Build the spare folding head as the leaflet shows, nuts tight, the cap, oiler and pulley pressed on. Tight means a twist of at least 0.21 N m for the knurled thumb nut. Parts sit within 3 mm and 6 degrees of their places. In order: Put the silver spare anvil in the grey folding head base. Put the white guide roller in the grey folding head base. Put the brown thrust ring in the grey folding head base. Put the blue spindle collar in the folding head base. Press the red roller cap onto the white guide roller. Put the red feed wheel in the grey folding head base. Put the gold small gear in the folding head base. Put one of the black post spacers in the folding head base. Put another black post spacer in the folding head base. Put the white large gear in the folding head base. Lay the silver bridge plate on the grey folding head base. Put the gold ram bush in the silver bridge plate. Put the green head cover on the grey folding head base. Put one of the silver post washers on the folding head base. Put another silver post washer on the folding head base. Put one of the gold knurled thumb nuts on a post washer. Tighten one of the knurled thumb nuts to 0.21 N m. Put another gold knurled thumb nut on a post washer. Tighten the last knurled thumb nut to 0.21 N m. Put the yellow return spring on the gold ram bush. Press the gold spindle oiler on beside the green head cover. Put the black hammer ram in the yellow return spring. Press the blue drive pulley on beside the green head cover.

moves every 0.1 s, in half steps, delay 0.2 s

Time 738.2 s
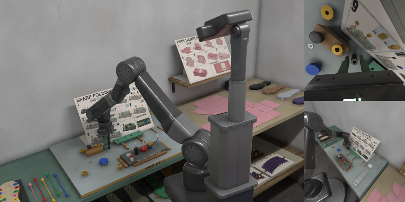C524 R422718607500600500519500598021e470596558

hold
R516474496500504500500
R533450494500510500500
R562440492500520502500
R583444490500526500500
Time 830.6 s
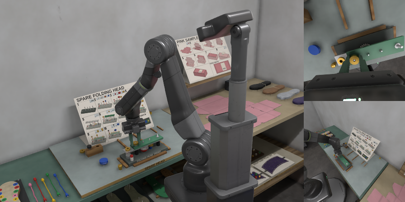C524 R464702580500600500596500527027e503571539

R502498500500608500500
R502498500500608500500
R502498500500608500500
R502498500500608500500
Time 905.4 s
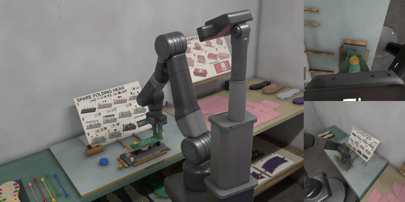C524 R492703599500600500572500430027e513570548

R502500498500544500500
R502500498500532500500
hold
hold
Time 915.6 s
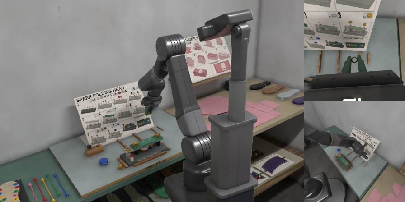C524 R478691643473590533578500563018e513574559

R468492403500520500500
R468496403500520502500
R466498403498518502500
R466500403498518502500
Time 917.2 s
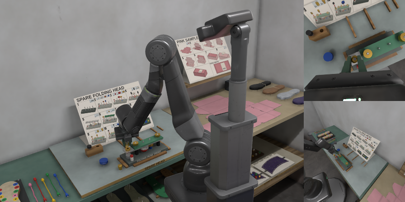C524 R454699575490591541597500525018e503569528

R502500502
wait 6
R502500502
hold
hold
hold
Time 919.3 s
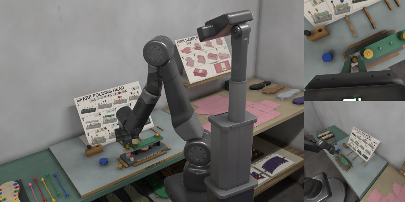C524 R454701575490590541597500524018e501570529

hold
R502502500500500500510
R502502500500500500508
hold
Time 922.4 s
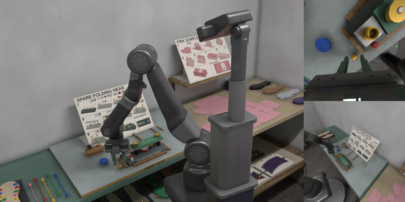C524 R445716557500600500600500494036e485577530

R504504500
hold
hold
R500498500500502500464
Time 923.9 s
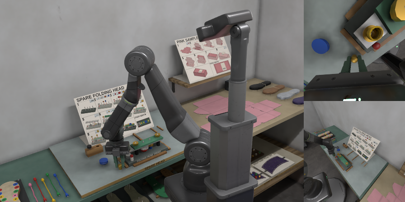C524 R445717557501600500600500494020e484578531

R555430537500472500500
R558438545500468500500
R561450555500468498500
R562460563500468498500
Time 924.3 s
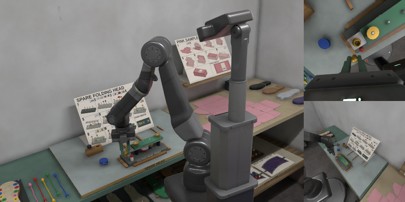C524 R456700564499600500599501515020e506568530

R557472569500468500500
R551484570502472500500
R540500562502478498500
R526512547502484498500
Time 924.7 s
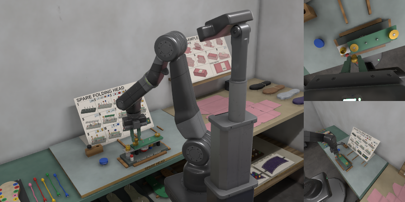C524 R469692578499600499592501539020e514567533

R512516529502492500500
R505512511500496500500
R502506502
hold
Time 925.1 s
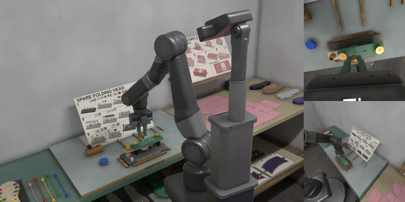C524 R473694587500600500588500548020e513568537

hold
hold
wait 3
R502514500
R502524500
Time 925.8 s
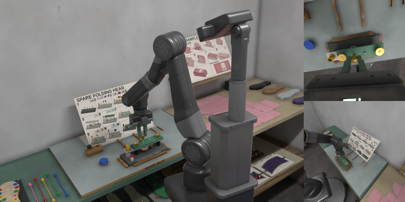C524 R473695587500600500588500548020e512568538

R500524500
R500518500
R502518500
R502516500
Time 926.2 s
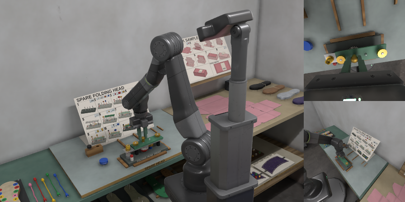C524 R473699587500600500588500548020e509569540

R502520500
R502526500
R502528500
R502526500
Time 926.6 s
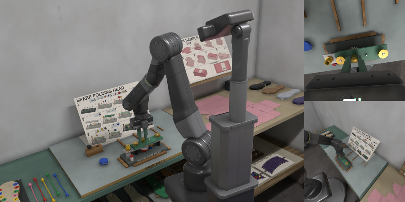C524 R473700587499600500588500548020e508569541

R502524500
hold
hold
hold
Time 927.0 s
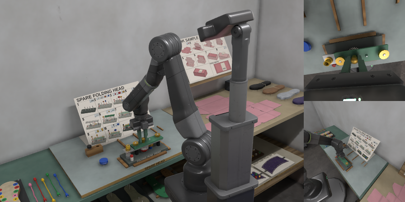C524 R473701587500600500588500548020e507570541

R502514500
R502508500
R502502500
R502498500
R502496500
hold
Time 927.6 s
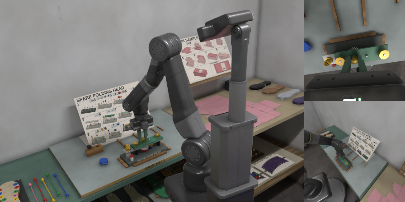C524 R473701587500600500588500548020e508570541

hold
R502496500500500500510
R502496500500500500509
hold
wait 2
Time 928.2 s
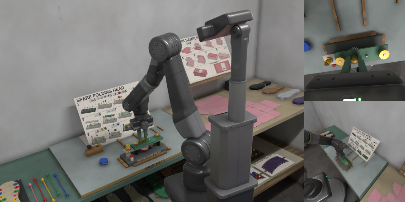C524 R473701587500600500588500548020e508570541

hold
R500486500
R498460500
R476450501
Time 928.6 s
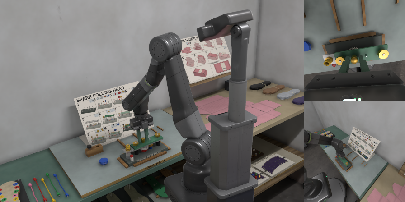C524 R473701587500600500588500548029e508570541

R438458504500498500500
R410474505500496500509
R400490506
R400498508500498500500
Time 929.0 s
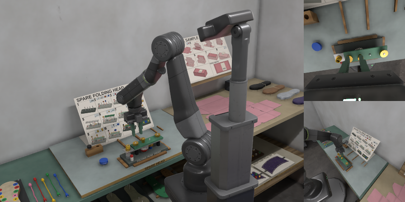C524 R464691588500600500587500549029e510568538

R400502508500496500500
R400506508500496502500
R400508508500496502500
R400510508
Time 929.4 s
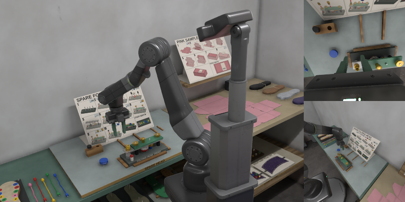C524 R441691589501600500586499551038e497573541

R400512508500496502500
R404514510500496502500
R406518510500496500500
R418524508
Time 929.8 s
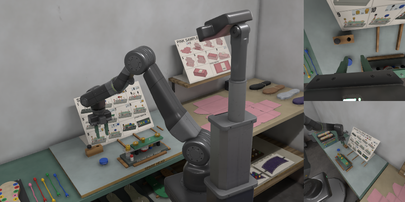C524 R418694591500600500584500554038e482582544

R438528506500498502500
R464524504
R486518502
R496510500
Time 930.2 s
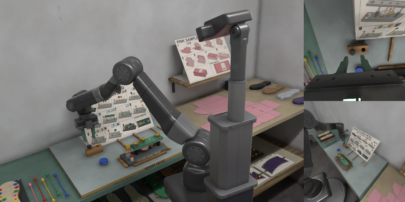C524 R402700593501600500583500555038e469593547

hold
hold
hold
hold
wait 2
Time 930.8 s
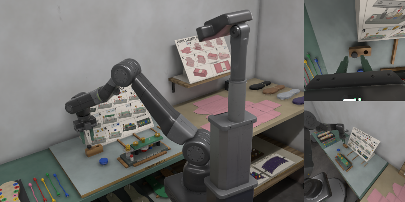C524 R400702593500600500583500555038e466595548

hold
hold
hold
R504498498
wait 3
R504514498
R504530498
R502534500
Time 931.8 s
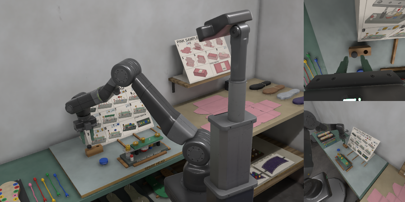C524 R401702593500600500583500555038e466595548

R502528500
R502518500
R502510498
hold
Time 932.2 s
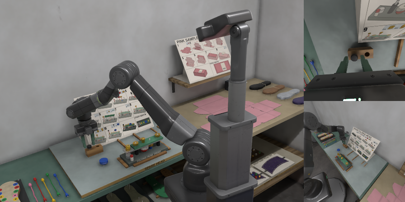C524 R401709593500600500583500555038e464598549

hold
R502498500500500500462
hold
hold
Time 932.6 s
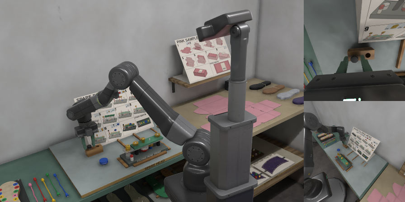C524 R401710593500600500583500555038e463598549

hold
hold
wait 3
R504470500
R504440498
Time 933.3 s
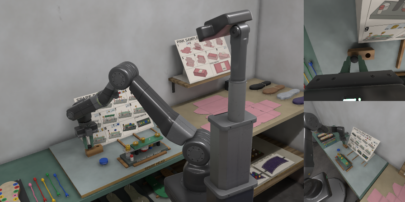C524 R401710593500600500583500555022e463599549

R511416495
R523410491
R552422483
R577442474
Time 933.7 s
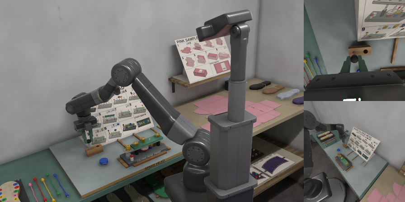C524 R402699592500600500583500555022e468593547

R591456469
R595464466
R596470464
R596474464
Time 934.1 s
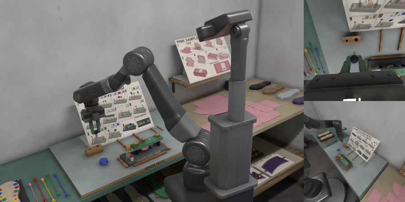C524 R416686587500600500583500555022e483581542

R598480466
R597488466
R587500469
R573510473
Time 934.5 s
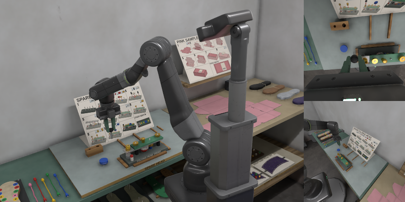C524 R438680580500600500583500555022e501571534

R548516482
R527516491
R510512499
R504506500
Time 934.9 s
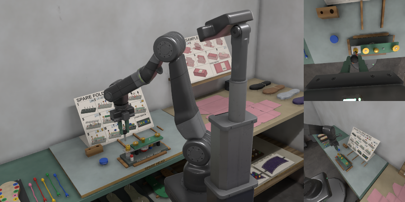C524 R453682574500600500583500555022e512567530

hold
hold
hold
hold
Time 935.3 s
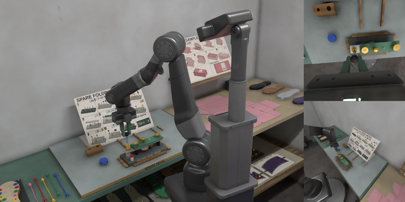C524 R455684574500600500583500555022e512567530

hold
hold
hold
hold
hold
R500500502
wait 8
R502508498498500498500
R504518498494500497500
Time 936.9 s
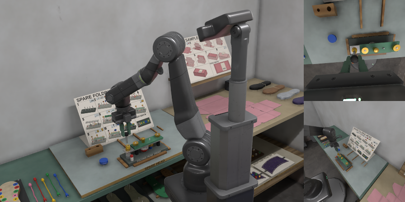C524 R454684574500600500583500555022e511567530

R502518500
R502516500
R504520500
R502524500
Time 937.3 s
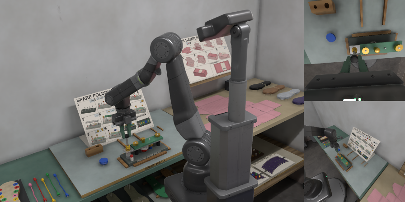C524 R454687574502600497583500555022e508568532

R500520500
R502512500
hold
R502502500
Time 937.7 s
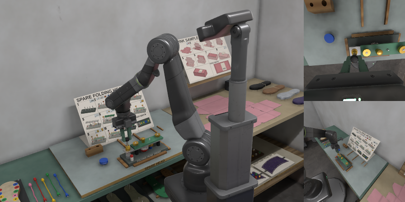C524 R454692574502600497583500555022e505569533

hold
hold
R502516500
R502532500
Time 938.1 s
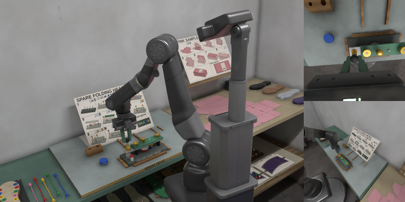C524 R454693574502600497583500555022e505569534

R502530500
R502516500
R502506500
hold
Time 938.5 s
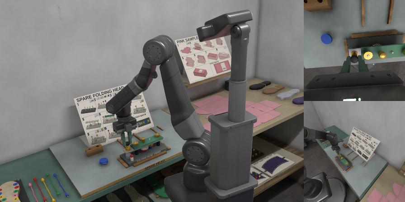C524 R455698574502600497583500555022e501571536

hold
R502502500500500500510
R502502500500500500509
hold
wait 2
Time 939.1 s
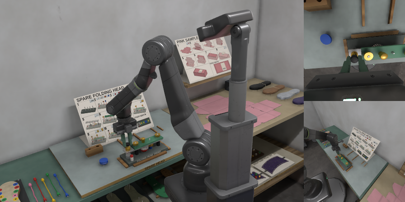C524 R455699574502600497583500555024e501571536

hold
R500484498
R494464499500504500500
R471462498500510500500
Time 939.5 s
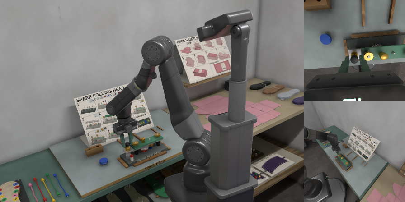C524 R455699574502600497583500555031e500571536

R437480494502518500500
R414504493502524502527
R412528493502528502500
R420544492502528502500
